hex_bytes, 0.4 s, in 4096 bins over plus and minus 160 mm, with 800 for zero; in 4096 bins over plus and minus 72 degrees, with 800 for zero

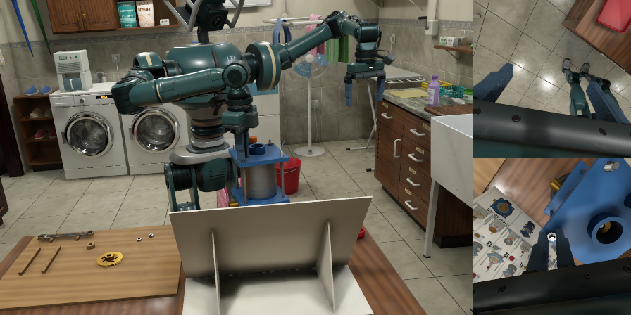R -6 353 1045, 1 100 1, 46 -1 89, 12. L 396 295 1353, 0 100 0, -92 0 -39, 110. Base. Camera 1463, -2 33 95, 100 6 0

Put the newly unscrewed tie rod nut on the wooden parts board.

7FC8007E57FB80431DFFF800800800800800800000800800800
